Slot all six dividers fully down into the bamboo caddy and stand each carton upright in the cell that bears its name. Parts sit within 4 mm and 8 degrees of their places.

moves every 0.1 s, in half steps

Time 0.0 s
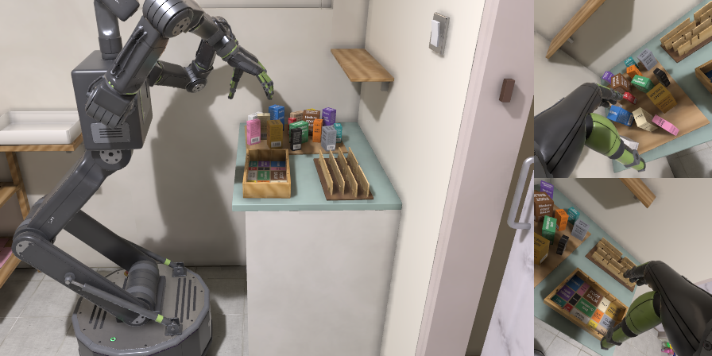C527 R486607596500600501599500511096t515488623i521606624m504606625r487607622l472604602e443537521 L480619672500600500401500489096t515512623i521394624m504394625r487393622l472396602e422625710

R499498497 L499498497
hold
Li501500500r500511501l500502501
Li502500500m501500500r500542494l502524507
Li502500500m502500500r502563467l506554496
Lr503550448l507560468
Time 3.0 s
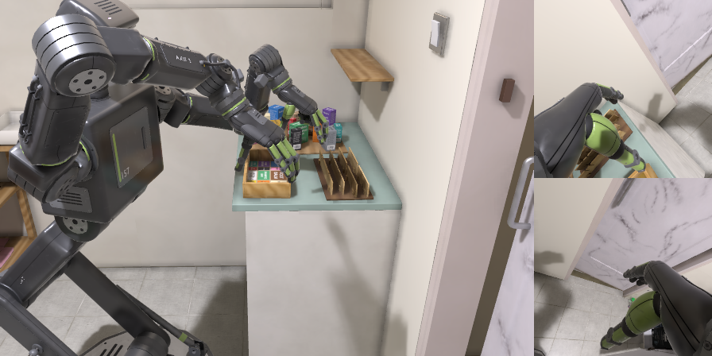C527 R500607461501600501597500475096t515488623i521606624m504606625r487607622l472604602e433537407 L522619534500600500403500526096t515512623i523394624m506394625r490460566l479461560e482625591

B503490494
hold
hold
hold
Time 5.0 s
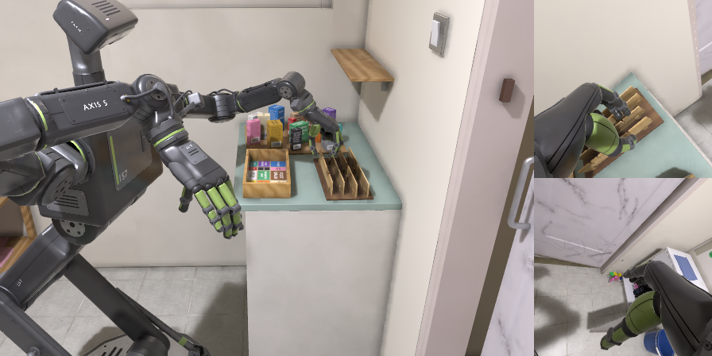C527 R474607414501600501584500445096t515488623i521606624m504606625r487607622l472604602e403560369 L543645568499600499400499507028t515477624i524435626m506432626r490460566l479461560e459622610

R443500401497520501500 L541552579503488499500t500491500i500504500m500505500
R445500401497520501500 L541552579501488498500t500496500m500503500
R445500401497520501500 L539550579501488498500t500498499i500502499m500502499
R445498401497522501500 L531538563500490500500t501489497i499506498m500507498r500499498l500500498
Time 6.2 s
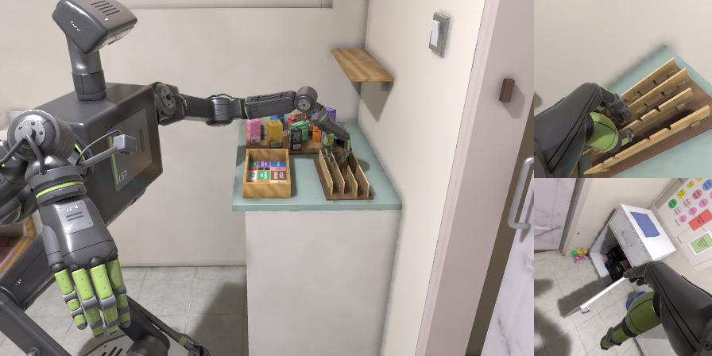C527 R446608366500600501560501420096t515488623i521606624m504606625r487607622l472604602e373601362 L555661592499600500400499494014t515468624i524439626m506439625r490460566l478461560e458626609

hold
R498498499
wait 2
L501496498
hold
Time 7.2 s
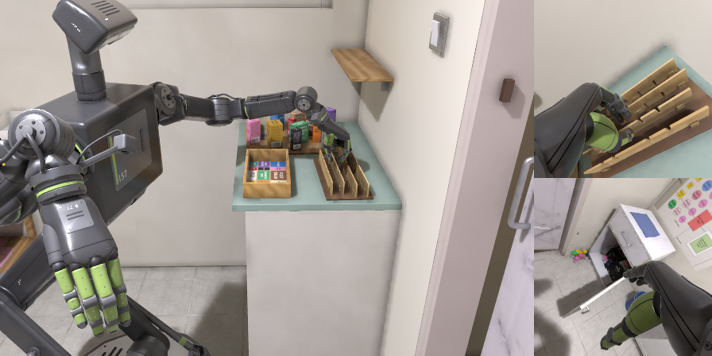C527 R446607366500600500560500420096t515488623i521606624m504606625r487607622l472604602e373601362 L555661591499600500400499494014t515468624i524439626m506439625r490460566l478461560e458626609

L504530501
L504538501500502500500
L501532503
L500520500
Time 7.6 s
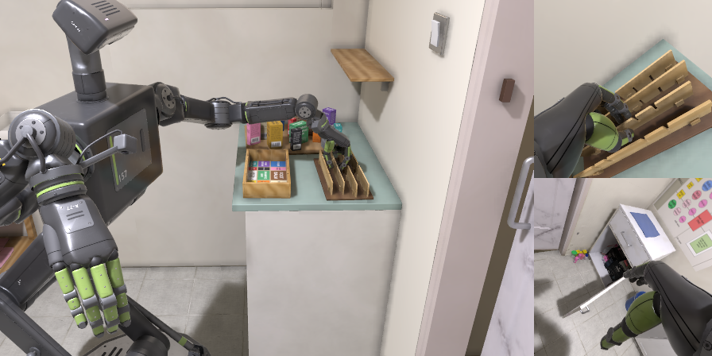C527 R446607366500600500560500420096t515488623i521606624m504606625r487607622l472604602e373601362 L555668592499600500400499495014t515468624i524439626m506439625r490460566l478461560e458628608

hold
hold
hold
Lt500493500i497508499m498507500
hold
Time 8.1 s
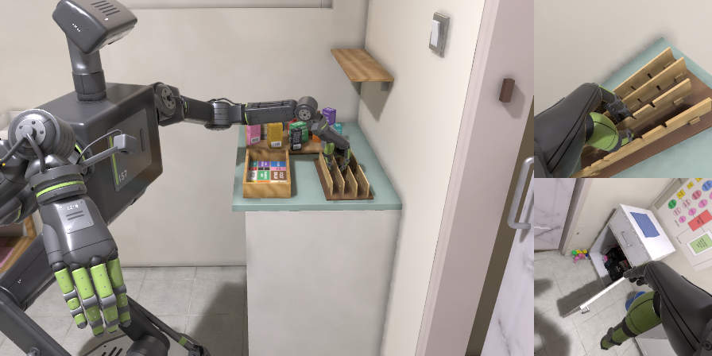C527 R446607366500600500560500420096t515488623i521606624m504606625r487607622l472604602e373601362 L555669592499600500400499495011t515467624i523440625m505440625r490460566l478461560e458629608

Li498505500
hold
Lt500497500i500501501
Lt500495499i500502500m500502499
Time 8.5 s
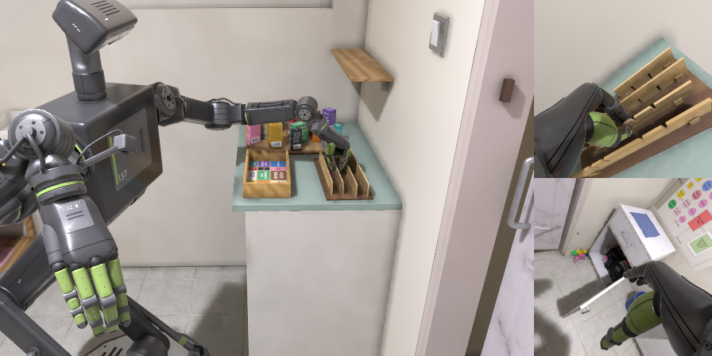C527 R446607366500600500560500420096t515488623i521606624m504606625r487607622l472604602e373601362 L555669592499600500400499495002t515462625i521445626m504445626r490460566l478461560e458629608

Lt500494499i500503499
Lt500494498i500504498m500503499
Lt500494498i500504498m500504499
Li500505498
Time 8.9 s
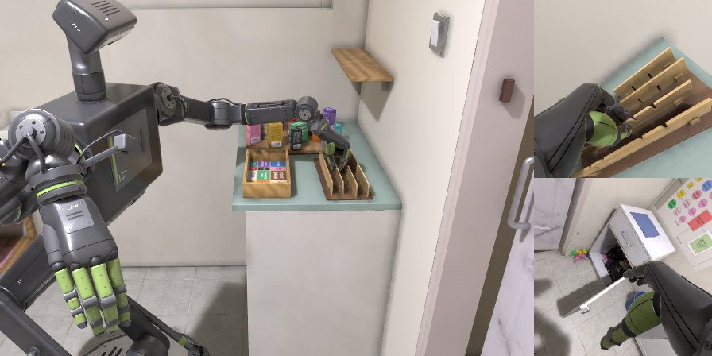C527 R446607366500600500560500420096t515488623i521606624m504606625r487607622l472604602e373601362 L555669592499600500400499495001t515461625i521445625m504445626r490460566l478461560e458629608

Lt500494497i500505497m500505498
hold
hold
Le501476511
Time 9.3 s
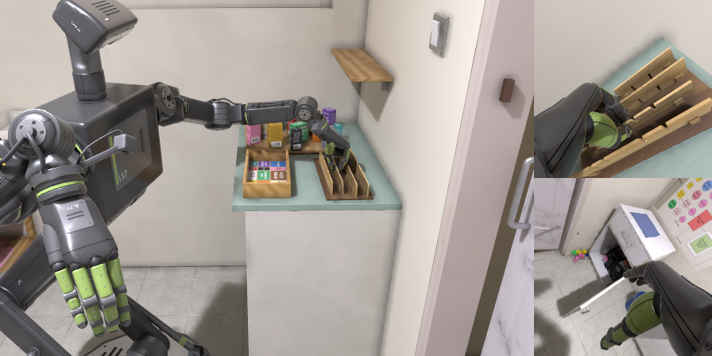C527 R446607366500600500560500420096t515488623i521606624m504606625r487607622l472604602e373601362 L555669592499600500400499495000t515462624i522447624m503447625r490460566l478461560e458629608

Le500456519
L498498499e500450519
Le501454515
Le504456512
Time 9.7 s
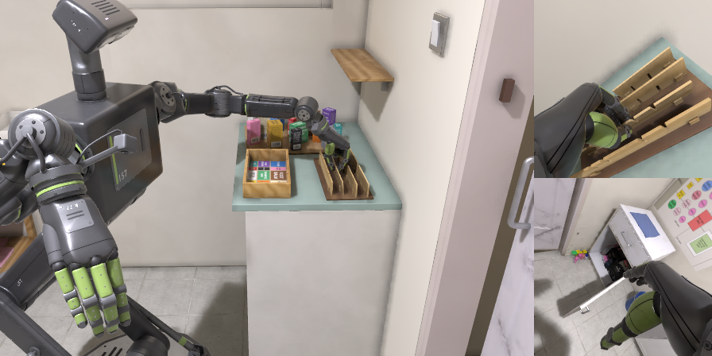C527 R446607366500600500560500420096t515488623i521606624m504606625r487607622l472604602e373601362 L555669592500600501400500495000t515462624i522447624m503447625r490460566l478461560e458619612

Le503462509
Le502470507
Le505474504
Le503474503
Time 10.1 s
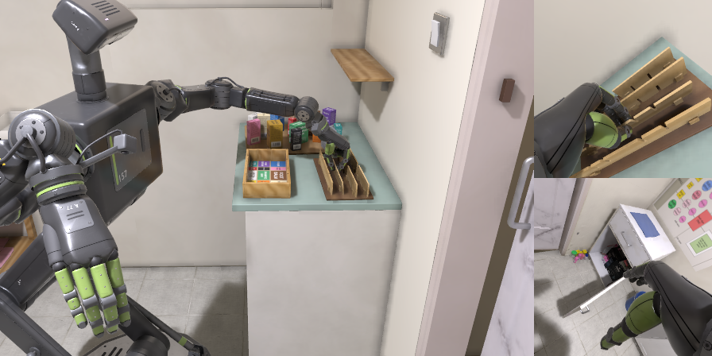C527 R446607366500600500560500420096t515488623i521606624m504606625r487607622l472604602e373601362 L556669592500600501400500495000t515462624i522447624m503447625r490460566l478461560e458612613

L497500501e503476503
Le503476503
hold
Le504482501
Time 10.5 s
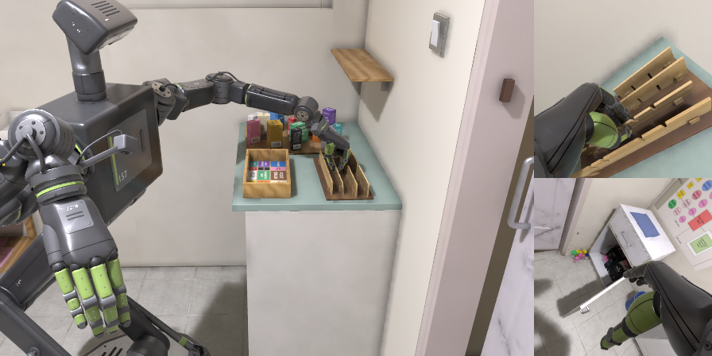C527 R446607366500600500560500420096t515488623i521606624m504606625r487607622l472604602e373601362 L555669592500600501400500496000t515462624i522447624m503447625r490460566l478461560e459608614

hold
L498500499499498502500e506480500
Le504482499
L498500499t500498500i499500501m501499500
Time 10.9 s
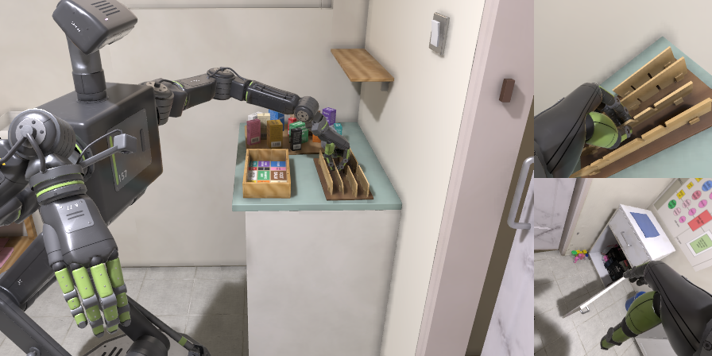C527 R446607366500600500560500420096t515488623i521606624m504606625r487607622l472604602e373601362 L556668592499600501400499495000t515462624i522447624m503446625r490460566l478461560e460604614

L498502499t500497501i498503500m501498500e502488501
Lt500496501i498506499m502498500e504480501
Lt500495500i499506499
L498500499t501493499m500501500e502488501
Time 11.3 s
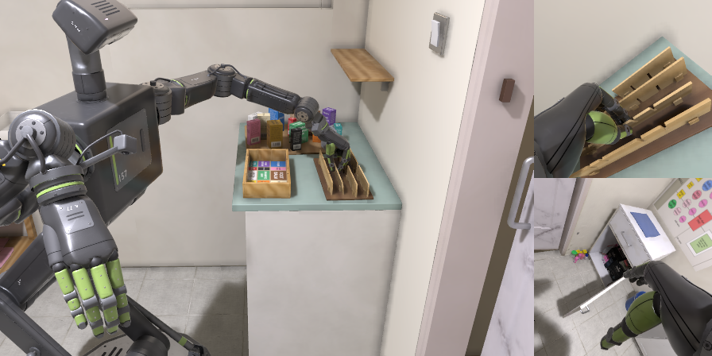C527 R446607366500600500560500420096t515488623i521606624m504606625r487607622l472604602e373601362 L556668592499600501400499495001t514462626i520446626m505444625r490460566l478461560e461601614

Lt501492497i501504499m499501500e502490501
hold
hold
R500498500
hold
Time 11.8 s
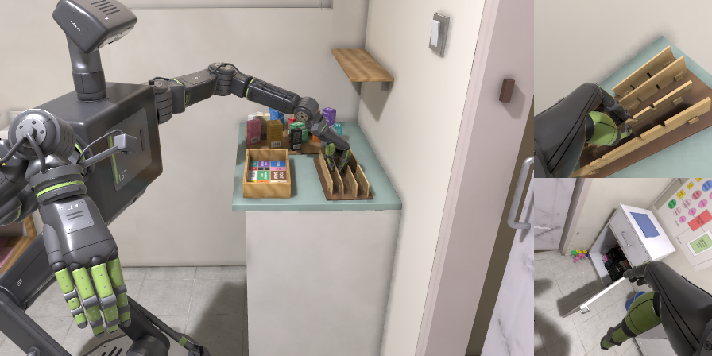C527 R446607366500600500560500420096t515488623i521606624m504606625r487607622l472604602e373601362 L555668592499600501400499495001t514461625i521446626m504444626r490460566l478461560e461600614

L498492499
L498476499
L496454501
L487436502
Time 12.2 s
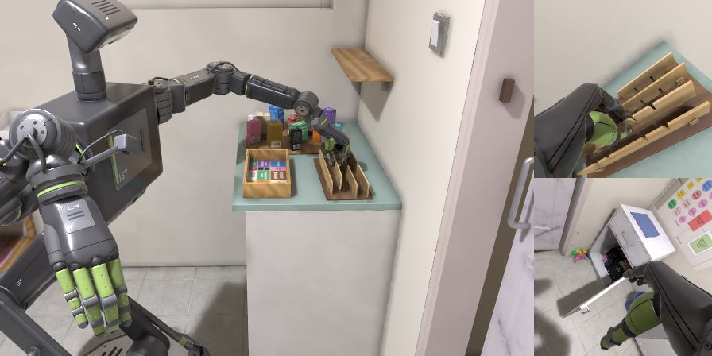C527 R447607366500600500560500420096t515488623i521606624m504606625r487607622l472604602e373601362 L555662592499600501400499495001t514460625i521446626m504444626r490460566l478461560e459599614

L465432503498502499500
L432444502t500500499i500498499m499503499
L405462500500502500500t500501499i500495500m499505498
L395480499i501495500m500507497
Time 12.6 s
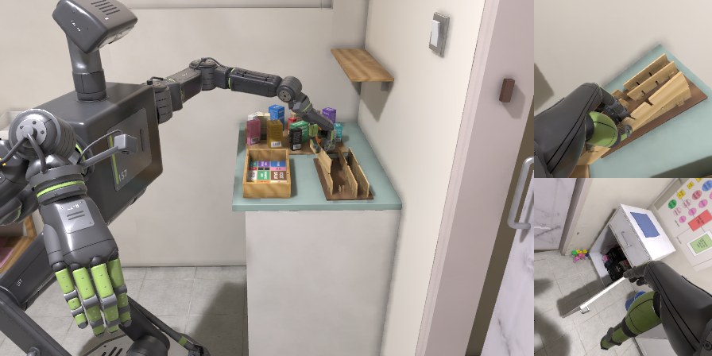C527 R446607366500600500560500420096t515488623i521606624m504606625r487607622l472604602e373601362 L539652592500600500400500496002t514462624i521442626m503446625r490460566l478461560e446598620

L391492497500504500500t500499499i501499500e400512521
L392500495t500497499i500504499m501503499e399514512
L392502493499502502500t500496500i499509499m501499501e399512506
L392502493499502502500t500494500m501496502e397506499
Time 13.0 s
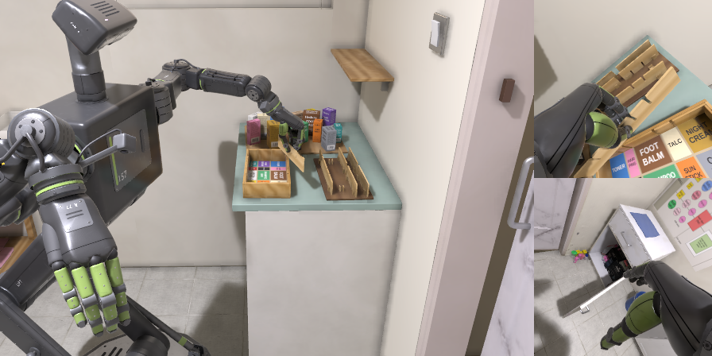C527 R446607366500600500560500420096t515488623i521606624m504606625r487607622l472604602e373601362 L516652592500600500400500497001t514462625i521445626m504447625r490460566l478461560e424600623

L394504494499504502500t500492499i499508498m501494502e393508492
L394504494t501491498i499508497m500495501e392506483
L405502493499502502500t502491498i499506497m499498500e400508477
L428502495499502502500
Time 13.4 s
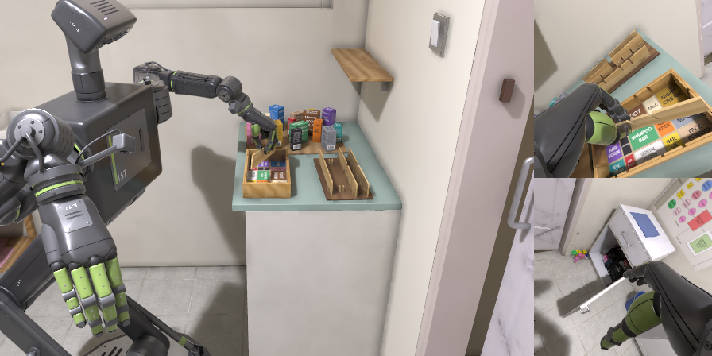C527 R446607366500600500560500420096t515488623i521606624m504606625r487607622l472604602e373601362 L494652591500600500400500499001t513460625i521447625m504441627r490460566l478461560e401602620

L454502497
L482502498
L498500499
hold
